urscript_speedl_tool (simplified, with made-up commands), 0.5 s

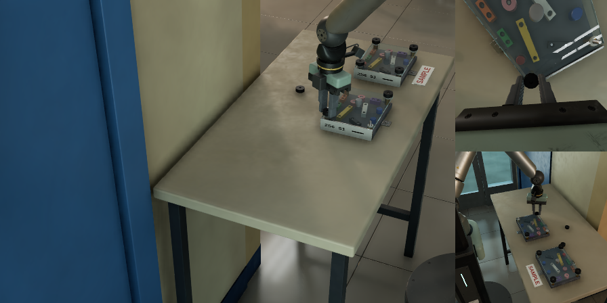R 235 996 1631, 0 100 0, 58 0 -82, 25. Camera 1849, -1 57 82, 100 3 0

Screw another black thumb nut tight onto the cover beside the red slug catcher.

speedl(in_tool([0.000, 0.000, -0.001, 0.00, 0.00, 2.13]), a=5)
rq_move(254)
